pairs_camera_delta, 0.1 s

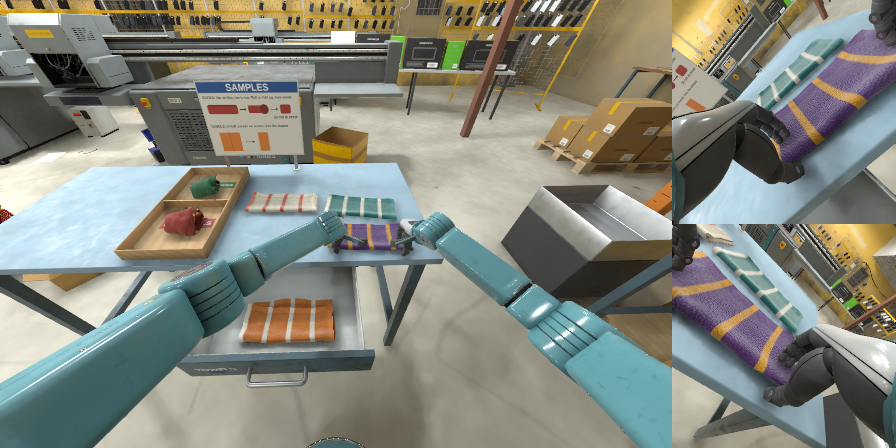R 218 68 733, 0 67 74, 4 -74 67, 45, tips 15 17 125, 21 77 125, 4 77 126. L 4 62 740, 0 67 74, -4 74 -67, 46, tips 15 -16 124, 22 -77 125, 4 -77 125. Base. Head 0 42. Camera 1382, 0 -74 -67

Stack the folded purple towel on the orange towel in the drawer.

R: position x=+0 y=+1 z=+1 grip=+1 index index_x=+0 index_y=+1 index_z=+0 middle middle_x=+0 middle_y=+0 middle_z=+0 | L: position x=+0 y=+1 z=+1 thumb thumb_x=+0 thumb_y=+0 thumb_z=+0 index index_x=+0 index_y=+0 index_z=+0 middle middle_x=+0 middle_y=+0 middle_z=+0 | base forward=+0 left=+0 turn_left=+0.0 | head pan=+0.1 tilt=-0.1
